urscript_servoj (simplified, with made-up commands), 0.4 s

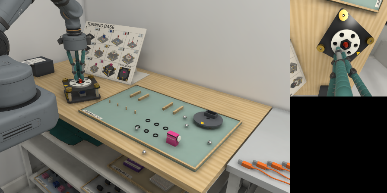R joints -82 62 48 83 -16 58 42, 491 307 881, 1 0 -100, -61 -79 0, 16. Torso joints 754. Camera -171 -648 1319, 69 58 -43, 64 -77 1
servoj([-1.4392, 1.0842, 0.8300, 1.4437, -0.2706, 1.0064, 0.7409])
rq_move(223)
set_torso([0.754])

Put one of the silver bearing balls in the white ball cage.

servoj([-1.4293, 1.0727, 0.8063, 1.4421, -0.2820, 1.0407, 0.7413])
rq_move(200)
